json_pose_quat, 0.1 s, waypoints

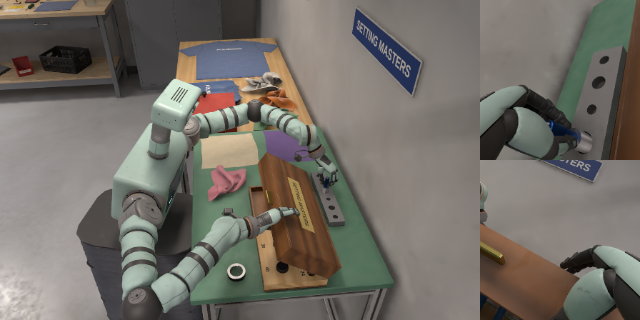R 517 -142 1013, 43 55 -72, 76 21 62, 81, tips 13 -8 103, 17 90 104, 3 90 105. L 662 172 912, 0 0 -100, -93 37 0, 7, tips 13 -31 104, 17 -51 105, 4 -50 105. Base. Camera 539 -955 1847, -14 79 -60, 99 16 -2
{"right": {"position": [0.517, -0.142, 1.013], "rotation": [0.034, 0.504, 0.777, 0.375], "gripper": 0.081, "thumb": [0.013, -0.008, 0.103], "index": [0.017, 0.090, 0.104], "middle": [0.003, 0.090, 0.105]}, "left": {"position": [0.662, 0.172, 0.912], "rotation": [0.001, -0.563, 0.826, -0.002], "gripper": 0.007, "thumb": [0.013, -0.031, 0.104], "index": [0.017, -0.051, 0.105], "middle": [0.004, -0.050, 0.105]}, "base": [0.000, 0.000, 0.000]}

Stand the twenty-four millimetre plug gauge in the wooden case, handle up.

{"right": {"rotation": [0.035, 0.505, 0.777, 0.373], "thumb": [0.013, -0.005, 0.104], "index": [0.017, 0.089, 0.104]}, "left": {"position": [0.662, 0.172, 0.922], "gripper": 0.000, "thumb": [0.014, -0.045, 0.099], "index": [0.017, -0.041, 0.101], "middle": [0.004, -0.046, 0.103]}}
